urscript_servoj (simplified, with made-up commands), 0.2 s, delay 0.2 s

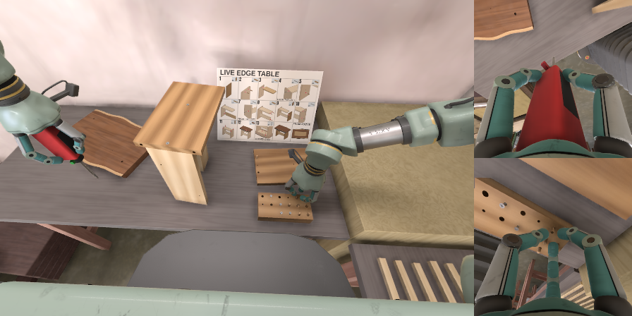R joints 94 38 -127 117 -123 68 -26, 408 -194 935, 0 0 -100, -1 -100 0, 17, tips 0 -16 147, 14 8 147, -14 8 147. L joints 130 76 -123 114 -115 111 -92, 388 429 1159, 0 -1 -100, -1 -100 1, 39, tips 0 25 145, 21 -17 146, -30 -11 146. Torso joints 498. Base. Head 2 53. Camera 101 5 1525, 60 2 -80, 4 -100 0
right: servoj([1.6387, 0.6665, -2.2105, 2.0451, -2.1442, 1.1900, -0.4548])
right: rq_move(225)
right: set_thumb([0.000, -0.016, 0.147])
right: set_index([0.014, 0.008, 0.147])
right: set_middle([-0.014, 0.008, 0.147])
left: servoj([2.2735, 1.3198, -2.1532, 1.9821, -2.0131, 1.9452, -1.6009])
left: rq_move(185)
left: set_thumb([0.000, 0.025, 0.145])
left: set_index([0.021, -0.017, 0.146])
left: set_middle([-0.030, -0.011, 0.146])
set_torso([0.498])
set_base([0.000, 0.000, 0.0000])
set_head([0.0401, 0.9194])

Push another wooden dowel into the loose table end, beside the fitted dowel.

right: servoj([1.6098, 0.6555, -2.2131, 2.0337, -2.1776, 1.1783, -0.4293])
right: set_index([0.015, 0.008, 0.147])
right: set_middle([-0.014, 0.009, 0.147])
left: servoj([2.2757, 1.3192, -2.1525, 1.9820, -2.0129, 1.9481, -1.6018])
left: rq_move(211)
left: set_thumb([-0.001, -0.007, 0.126])
left: set_index([-0.020, 0.007, 0.113])
left: set_middle([0.015, 0.012, 0.114])
set_base([0.000, 0.000, 0.0001])
